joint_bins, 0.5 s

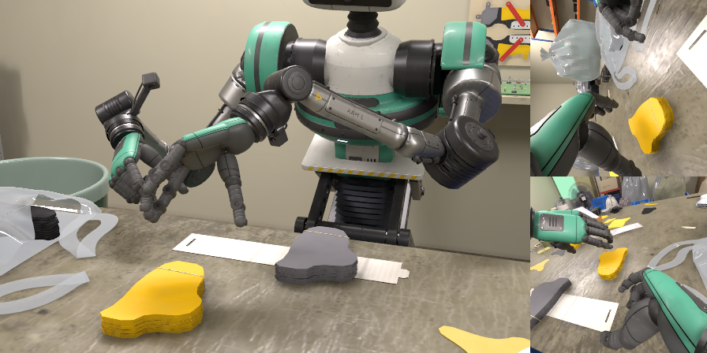R joints 28 35 13 114 74 -77 29, 553 -235 74, 1 75 -66, 100 0 1, 47, tips 15 4 124, 16 89 125, 6 44 74, -10 40 67, -21 39 59. L joints 84 2 -52 75 37 -64 -36, 702 -110 108, 65 11 -75, -20 98 -2, 96, tips 15 12 123, 21 -105 124, 4 -106 125, -12 -107 122, -28 -103 103. Torso joints 107. Base. Camera 1303 198 365, -90 -32 -29, -33 94 -1

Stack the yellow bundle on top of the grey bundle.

128 128 128 128 128 128 128 125 128 128 128 128 128 128 128 128 128 128 128 128 128 128 128 150 115 99 76 153 164 124 253 128 128 128 128 128 128 128 128 128 128 128 128 128 128 128 128 128 128 128
